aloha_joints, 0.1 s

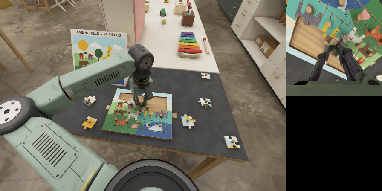R joints -74 92 82 125 84 96 94, 611 77 33, 0 0 -100, -56 83 0, 26. Torso joints 584. Base. Camera 233 12 531, 65 10 -75, 15 -99 0
[-1.285, 1.603, 1.425, 2.177, 1.460, 1.672, 1.647, 0.22, 0.584, 0.000, 0.000, 0.000]

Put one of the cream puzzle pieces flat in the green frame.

[-1.284, 1.615, 1.406, 2.173, 1.440, 1.681, 1.643, 0.22, 0.584, 0.000, 0.000, 0.000]
